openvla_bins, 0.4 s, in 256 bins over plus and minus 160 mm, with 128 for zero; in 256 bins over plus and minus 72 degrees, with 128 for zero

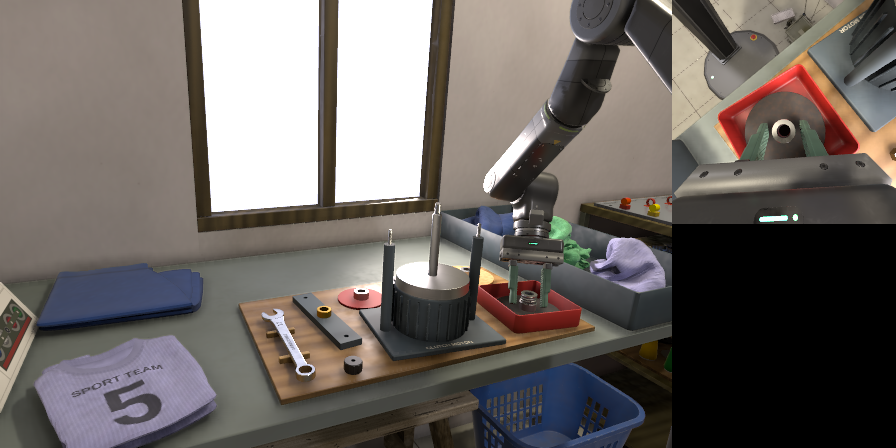R 375 147 894, -13 97 -20, -97 -8 24, 45. Base. Camera 423, 2 -96 -28

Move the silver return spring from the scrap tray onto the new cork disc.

128 118 125 128 128 128 103 128 128 128
